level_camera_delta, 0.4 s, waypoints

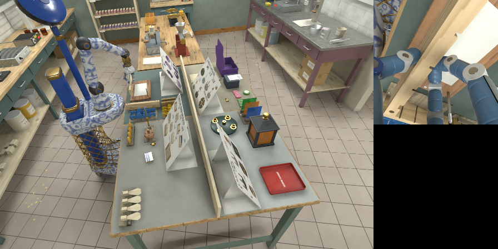R -531 989 1585, 2 100 -6, 98 -1 18, 11, tips 0 -28 146, 4 2 145, -6 2 146. Base. Camera 1095, -4 70 72, 100 6 0

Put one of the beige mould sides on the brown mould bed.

R500509500500500500504t500515494i481489486m519490487
